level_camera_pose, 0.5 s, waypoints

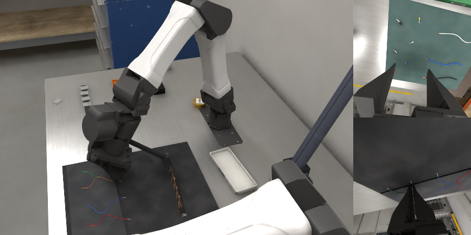R -146 679 629, -44 90 -5, 11 0 -99, 3. L -22 592 198, 7 100 5, 28 3 -96, 75. Camera 697, 0 61 79, 100 0 0
R463670407456590495511500401003 L495648299507600505528503404075

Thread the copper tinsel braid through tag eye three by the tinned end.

R465668408456590496511501401000
